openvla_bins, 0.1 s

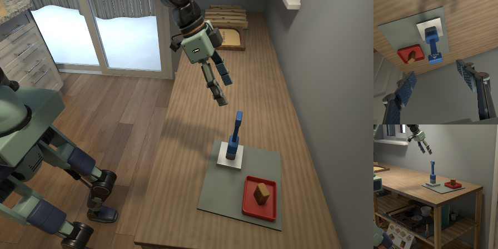R 109 -101 646, 49 71 51, 26 -68 68, 90. Camera 707, -1 -70 -71

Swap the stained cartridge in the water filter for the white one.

done
